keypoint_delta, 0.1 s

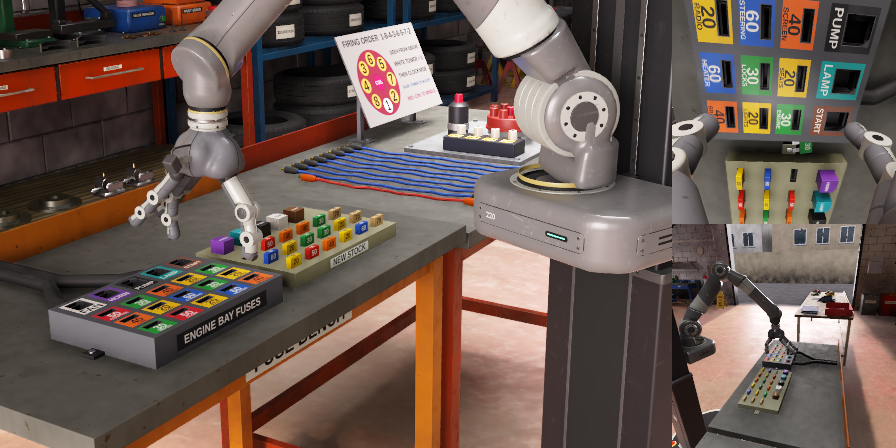R -206 483 1536, -4 100 3, -85 -5 52, 127, tips 0 -77 176, 30 124 157, 0 72 178, -30 123 159. Base. Camera 563, 0 29 96, 100 2 0

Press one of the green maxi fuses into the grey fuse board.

R498502519488498506514503487t500507500i500501500m500488500r500502498 B500500500
